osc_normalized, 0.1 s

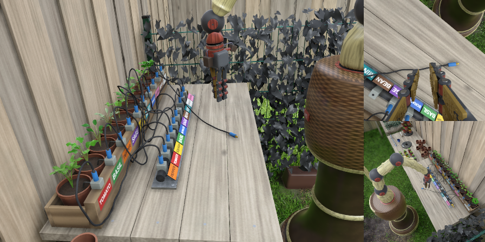R 529 -44 144, -6 -5 -100, -63 78 0, 22. Base. Camera 524 1026 579, 13 -88 -45, -99 -11 -7

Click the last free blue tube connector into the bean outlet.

[-0.044, 0.071, -0.044, 0.021, -0.006, 0.282, 0.66, 0.000, 0.000, 0.000]
